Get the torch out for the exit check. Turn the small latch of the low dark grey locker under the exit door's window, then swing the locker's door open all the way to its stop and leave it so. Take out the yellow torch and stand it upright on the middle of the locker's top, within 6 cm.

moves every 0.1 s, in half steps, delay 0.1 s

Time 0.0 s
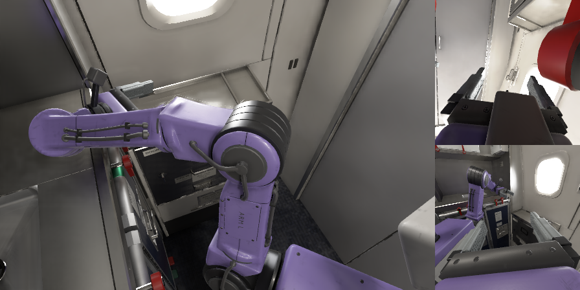C556 R595602323403507524523485596094e679611233 L471621360572529563434499575094e510583305

hold
L510498500493506504500
L524494498480512511496e513496485
L540492494462522522500
L551490489445526534497
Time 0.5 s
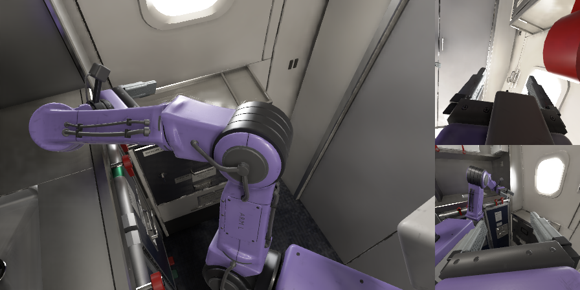C556 R595602323403507524523485596094e679611233 L472621360573532560436501577090e511583304

L555490480429528546500
L551490475418524559497
L541488467413516571500
L528482462412508579497e560510491
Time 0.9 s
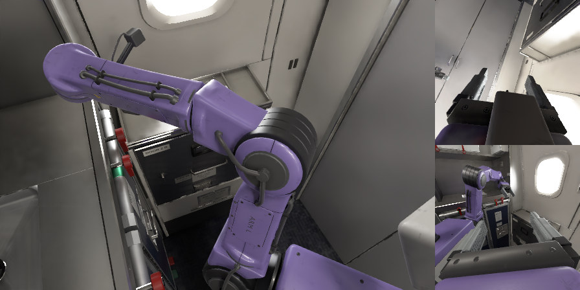C556 R595602323403507524523485596094e679611233 L481619357566569528446518582084e517582302

L514476455418498584500e555512490
L500470451424492585497e549512490
L488478451435490580500
L479492456447490569500
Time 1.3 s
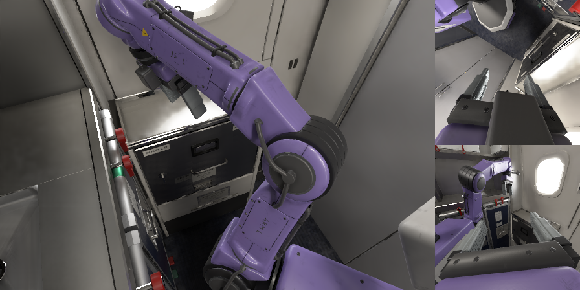C556 R595602323403507524523485596094e679611233 L484616350528595490435527571078e527584301

L480504468463494548500e544522518
L485506481478496528500e516506500
L492504492490500511497e491490480
L485522498497504505500e493492487
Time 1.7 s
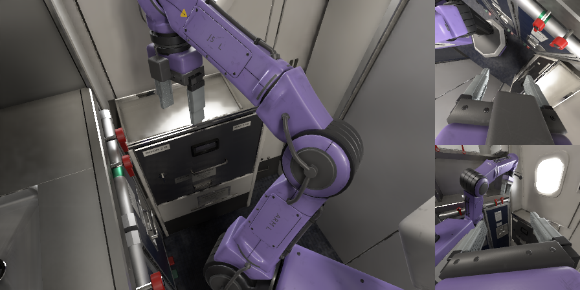C556 R595602323403507524523485596094e679611233 L481616346503596471426522564075e534588303

L472556505499512506497e504500499
L461594516502520508500e512506505
L455622526506530509497e513510511
L452638532510536508500e508506508
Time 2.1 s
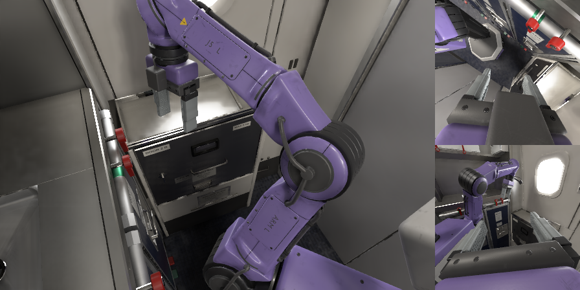C556 R595602323403507524523485596094e679611233 L477624346498596470430520568069e534587302

L455648536513542509497e508508515
L460652539515544511500
L467654541515546513497e503506514
L473656542516544515500e499506515
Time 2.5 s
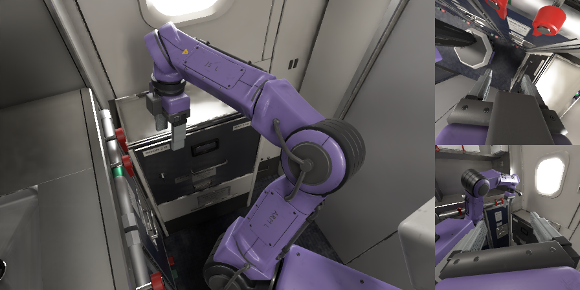C556 R595602323403507524523485596094e679611233 L470647352489597478445513583063e535588304

L477656539516544517497
L480656536519540520500
L483654531520536524497
L484652529521532528500
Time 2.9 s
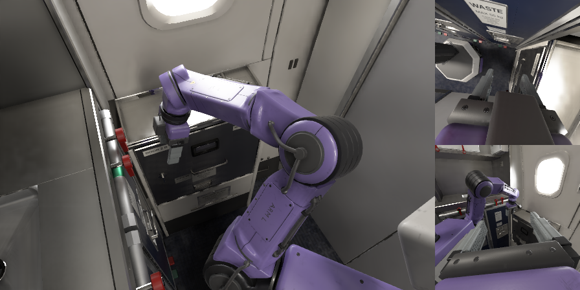C556 R595602323403507524523485596094e679611233 L467669357478597488463503593060e535589307

L485646522522526532497
L481640515526520537500
L478630510529514540497
L475620506533508543500
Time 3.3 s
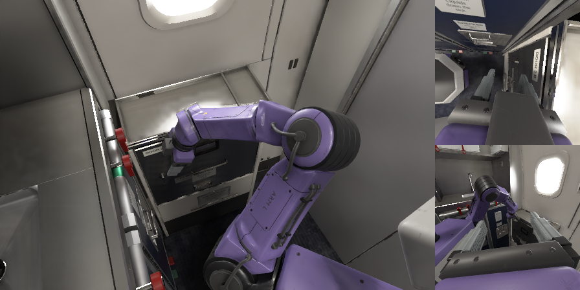C556 R595602323403507524523485596094e679611233 L464692362462593503479488597054e538594315

L474606504540502544497
L474592504549496541500
L477580506559494537497
L482570511569492528500e456564587
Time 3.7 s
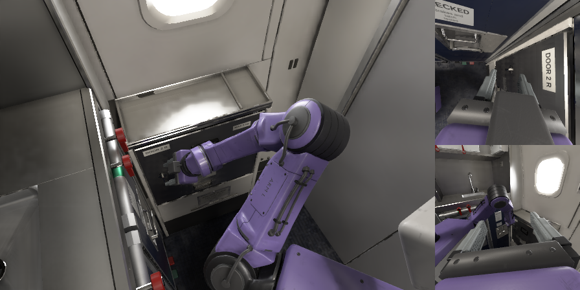C556 R595602323403507524523485596094e679611233 L460712363440576524488462592045e539603325

L491564515577492520497
L503558520586492506500
L512556522591494492497
L518554522595496476500e478626571
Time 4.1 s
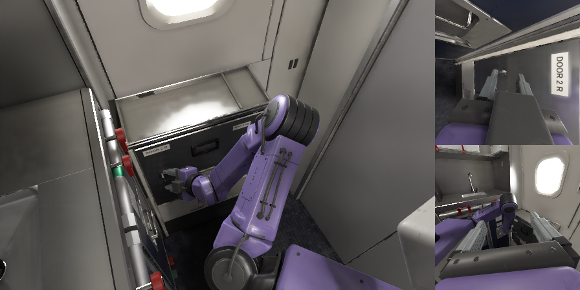C556 R595602323403507524523485596094e679611233 L458722366432555548491428569039e533615339

L521554519596498464497
L523552517597500451500
L521550511595502442497
L516546506592504432500
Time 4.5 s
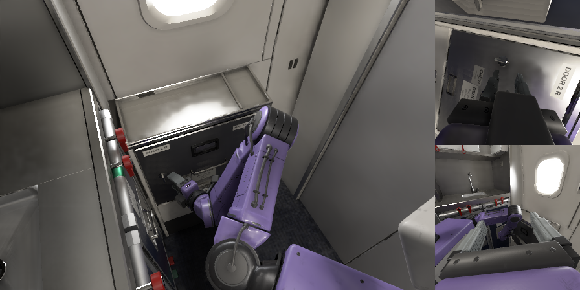C556 R595602323403507524523485596094e679611233 L462731369439536571474407525033e530634349

L510542500590504422497e479632514
L502536493587506417500e475624506
L497530488582506414497e472620497
L488524484575508413500
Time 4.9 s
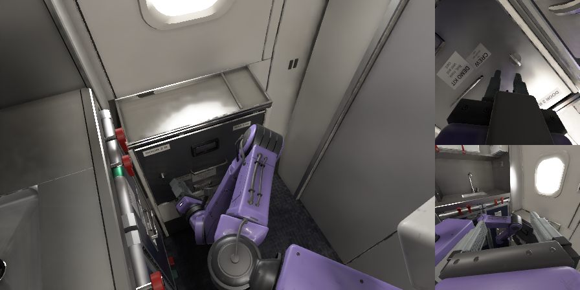C556 R595602323403507524523485596094e679611233 L463737369453519586438424483027e526655352

L481520480570508415500
L476514479561508423500
L474508480550508434500
L480504484534506454500
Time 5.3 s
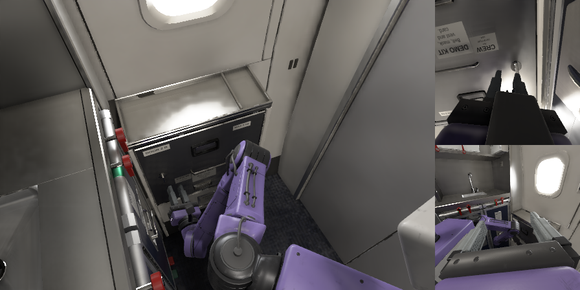C556 R595602323403507524523485596094e679611233 L461740367461507592413464466027e520670351

L487502491520504474500
hold
hold
hold
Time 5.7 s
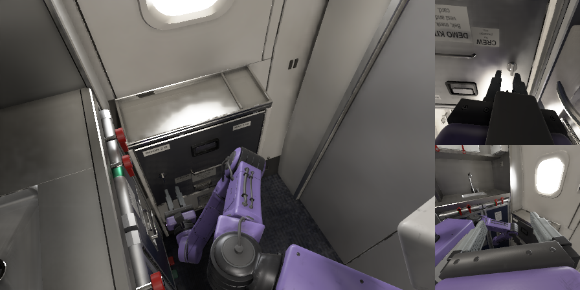C556 R595602323403507524523485596094e679611233 L459741365464500593407488465027e517677350

L499498502
L490498511498500500500
L481496523
L470496536e452472514
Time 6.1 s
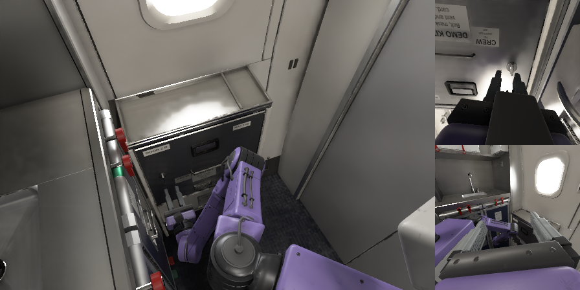C556 R595602323403507524523485596094e679611233 L458741365464500593407488465027e517676350

L466496546e438466515
L466496547e432460515
L472498546500500498500
L479498538
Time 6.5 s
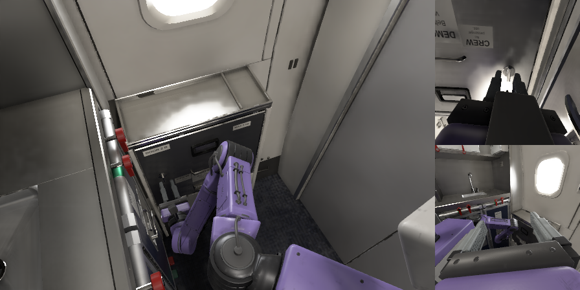C556 R595602323403507524523485596094e679611233 L453740371464500593407488465027e509672352

L485500531e464478505
L491500521
hold
hold
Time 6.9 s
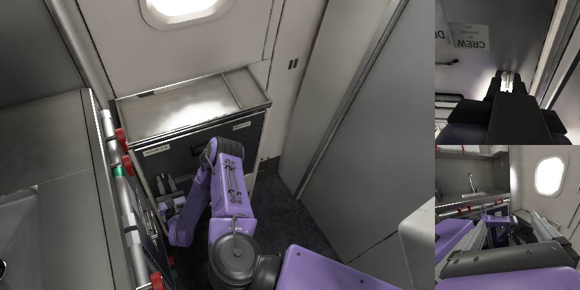C556 R595602323403507524523485596094e679611233 L450740377464500593407488464027e503668353

L500498500500500500473
hold
hold
hold
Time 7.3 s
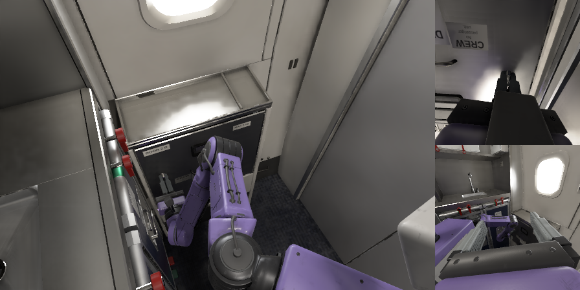C556 R595602323403507524523485596094e679611233 L450740377464500593407488464008e502667353

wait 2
L502500500490500525500
L502500501479500555500
L502500501464500589500
L502500501456500612500
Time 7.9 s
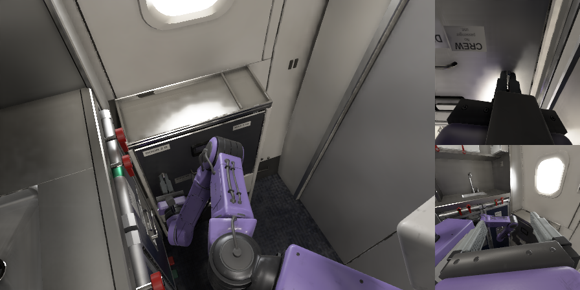C556 R595602323403507524523485596094e679611233 L450740377464500593409478465008e504668353

L504500501451500626500
L504500501450500630500
L504500501451502627500
L504502501453502619500
